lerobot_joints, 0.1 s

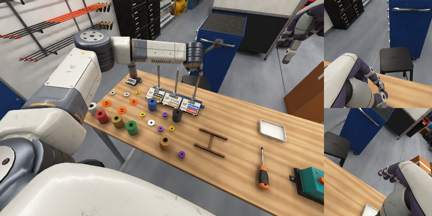R joints 100 32 -66 91 -113 98 -128, 611 -134 455, 0 0 -100, 100 0 0, 96, tips 15 -12 123, 21 106 124, 4 106 125, -13 107 122, -28 104 102. L joints 93 29 -100 86 49 -63 117, 716 97 236, 28 -39 -88, -81 -59 0, 1, tips 16 -34 124, 17 -55 126, 7 -45 63, -10 -43 56, -22 -42 51. Torso joints 816. Base. Head 25 51. Camera 119 32 642, 57 27 -78, 43 -90 0
{"right_j1.pos": 99.7, "right_j2.pos": 32.1, "right_j3.pos": -66.2, "right_j4.pos": 91.0, "right_j5.pos": -113.0, "right_j6.pos": 98.2, "right_j7.pos": -127.6, "right_grip.pos": 100, "right_thumb_x.pos": 14.9, "right_thumb_y.pos": -12.0, "right_thumb_z.pos": 123.1, "right_index_x.pos": 21.1, "right_index_y.pos": 105.6, "right_index_z.pos": 124.2, "right_middle_x.pos": 3.9, "right_middle_y.pos": 106.3, "right_middle_z.pos": 125.3, "right_ring_x.pos": -12.6, "right_ring_y.pos": 106.7, "right_ring_z.pos": 121.6, "right_little_x.pos": -28.2, "right_little_y.pos": 104.4, "right_little_z.pos": 102.2, "left_j1.pos": 92.5, "left_j2.pos": 29.3, "left_j3.pos": -100.0, "left_j4.pos": 86.1, "left_j5.pos": 48.7, "left_j6.pos": -62.8, "left_j7.pos": 116.7, "left_grip.pos": 1, "left_thumb_x.pos": 16.4, "left_thumb_y.pos": -34.5, "left_thumb_z.pos": 124.2, "left_index_x.pos": 17.1, "left_index_y.pos": -55.1, "left_index_z.pos": 125.7, "left_middle_x.pos": 6.7, "left_middle_y.pos": -45.2, "left_middle_z.pos": 63.0, "left_ring_x.pos": -9.9, "left_ring_y.pos": -43.1, "left_ring_z.pos": 56.2, "left_little_x.pos": -22.0, "left_little_y.pos": -42.2, "left_little_z.pos": 51.0, "t1.pos": 815.8, "forward.pos": 0.0, "left.pos": 0.0, "turn_left.pos": 0.0, "pan.pos": 25.3, "tilt.pos": 50.9}

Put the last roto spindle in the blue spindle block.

{"right_j1.pos": 99.7, "right_j2.pos": 32.1, "right_j3.pos": -66.2, "right_j4.pos": 91.0, "right_j5.pos": -113.0, "right_j6.pos": 98.2, "right_j7.pos": -127.5, "right_grip.pos": 100, "right_thumb_x.pos": 14.9, "right_thumb_y.pos": -12.0, "right_thumb_z.pos": 123.1, "right_index_x.pos": 21.1, "right_index_y.pos": 105.6, "right_index_z.pos": 124.2, "right_middle_x.pos": 3.9, "right_middle_y.pos": 106.3, "right_middle_z.pos": 125.3, "right_ring_x.pos": -12.6, "right_ring_y.pos": 106.7, "right_ring_z.pos": 121.6, "right_little_x.pos": -28.2, "right_little_y.pos": 104.3, "right_little_z.pos": 102.2, "left_j1.pos": 92.0, "left_j2.pos": 30.1, "left_j3.pos": -100.1, "left_j4.pos": 87.6, "left_j5.pos": 47.6, "left_j6.pos": -63.1, "left_j7.pos": 117.8, "left_grip.pos": 0, "left_thumb_x.pos": 19.1, "left_thumb_y.pos": -49.7, "left_thumb_z.pos": 119.0, "left_index_x.pos": 18.5, "left_index_y.pos": -40.0, "left_index_z.pos": 119.7, "left_middle_x.pos": 6.8, "left_middle_y.pos": -44.9, "left_middle_z.pos": 62.8, "left_ring_x.pos": -10.1, "left_ring_y.pos": -42.9, "left_ring_z.pos": 56.1, "left_little_x.pos": -21.6, "left_little_y.pos": -42.2, "left_little_z.pos": 50.9, "t1.pos": 815.9, "forward.pos": 0.0, "left.pos": 0.0, "turn_left.pos": 0.0, "pan.pos": 25.3, "tilt.pos": 50.9}
